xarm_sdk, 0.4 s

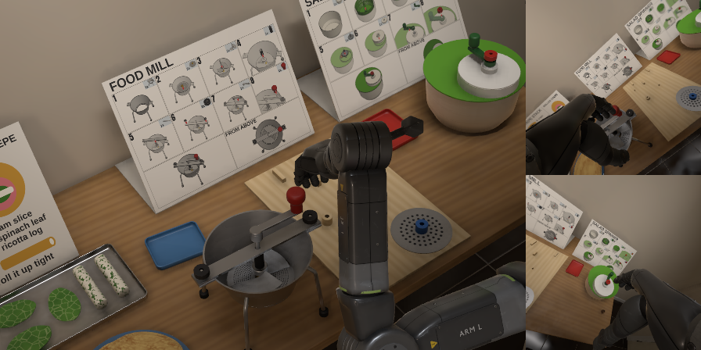R 436 -10 443, 0 0 -100, 100 0 0, 96, tips 15 -12 123, 21 106 124, 4 106 125, -13 107 122, -28 104 102. L 322 485 330, 1 -2 -100, -100 -6 0, 69, tips 15 -5 125, 21 -89 126, 4 -89 126, -12 -90 122, -27 -90 109. Base. Camera -566 945 1350, 67 -26 -70, -41 -91 -6
right.set_servo_cartesian([435.6, -9.7, 442.5, -179.9, 0.1, 90.0])
right.set_gripper_position(850)
right.move_thumb(15.0, -12.0, 123.1)
right.move_index(21.1, 105.6, 124.2)
right.move_middle(4.0, 106.2, 125.3)
right.move_ring(-12.5, 106.7, 121.6)
right.move_little(-28.2, 104.4, 102.2)
left.set_servo_cartesian([322.1, 484.9, 330.5, -179.7, -1.2, -86.6])
left.set_gripper_position(613)
left.move_thumb(14.6, -4.8, 124.8)
left.move_index(21.4, -88.7, 125.9)
left.move_middle(4.0, -89.2, 125.5)
left.move_ring(-12.4, -89.8, 121.6)
left.move_little(-26.9, -89.6, 109.0)
base.move(0.0, 0.0, 0.0)

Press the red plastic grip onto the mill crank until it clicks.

finish()
